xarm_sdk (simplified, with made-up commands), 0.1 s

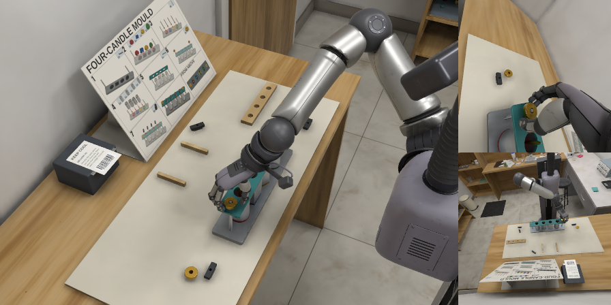R 437 62 125, -1 0 -100, 79 62 -1, 33, tips 13 17 105, 20 62 105, 5 62 105, -8 34 53. Base. Camera 123 739 1063, 30 -63 -72, -90 -43 0
arm.set_servo_cartesian([437.2, 62.4, 125.0, -179.6, 0.0, 128.0])
arm.set_gripper_position(344)
arm.move_thumb(12.6, 16.7, 104.6)
arm.move_index(20.1, 62.0, 105.4)
arm.move_middle(5.4, 61.9, 105.1)
arm.move_ring(-8.2, 33.7, 53.4)
base.move(0.0, 0.0, 0.0)

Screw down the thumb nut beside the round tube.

arm.set_servo_cartesian([438.7, 62.1, 125.6, -180.1, 0.2, 153.0])
arm.set_gripper_position(351)
arm.move_thumb(12.4, 17.3, 104.6)
arm.move_index(20.1, 62.1, 105.4)
arm.move_middle(5.5, 62.0, 105.0)
arm.move_ring(-8.2, 34.0, 55.1)
